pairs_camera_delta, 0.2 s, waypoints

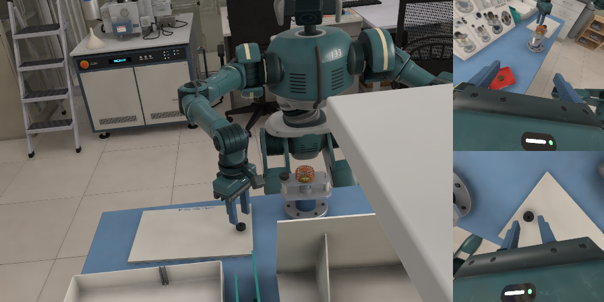R 32 154 1086, 11 87 49, -63 44 -64, 37. L 517 -99 1134, -75 65 -6, -39 -38 84, 110. Camera 719, -10 -87 -48

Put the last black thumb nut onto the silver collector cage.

R: position x=+2 y=+20 z=+12 grip=-3 | L: position x=+0 y=+0 z=+0
